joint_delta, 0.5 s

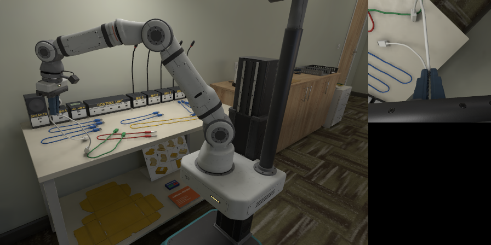R joints 40 29 76 -1 66 6, 537 -408 1003, 10 -11 -99, 72 70 0, 4. Torso joints 385. Base. Camera 662 507 1301, -60 -70 -38, -77 63 3

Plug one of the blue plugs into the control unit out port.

R436555562490383571496 B500500500
